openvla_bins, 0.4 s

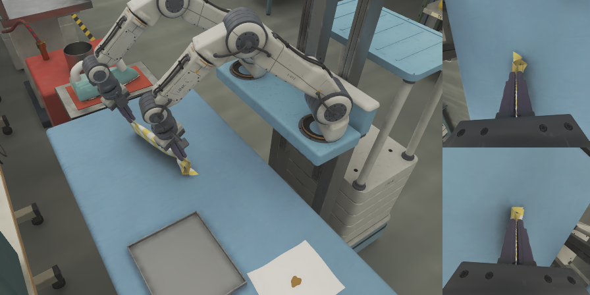R -313 -101 1265, 21 52 83, 65 -70 28, 2. L -123 26 1139, 21 52 83, -65 70 -28, 2. Camera 1745, 0 -71 -70

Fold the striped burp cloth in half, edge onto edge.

107 167 134 101 110 146 0 107 167 135 100 110 146 0
